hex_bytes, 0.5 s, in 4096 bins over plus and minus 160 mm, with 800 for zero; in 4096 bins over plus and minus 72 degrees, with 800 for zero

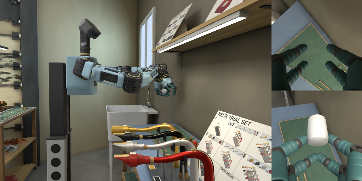R 201 120 1423, 35 73 59, 94 -27 -23, 29, tips 18 -21 130, 19 25 131, -19 5 125, -19 -4 125. L 282 143 1646, 28 96 -2, 81 -25 -54, 34, tips 19 25 131, 19 -25 131, -19 -25 131, -19 25 131. Base. Camera 427, 0 7 100, 100 -1 0

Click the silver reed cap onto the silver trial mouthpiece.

8A16C78837C489A9BFDFA8047EE8137FA80D81A8008118198007EB81C800800800800800800B32800800800800800800800800800800800800800800800
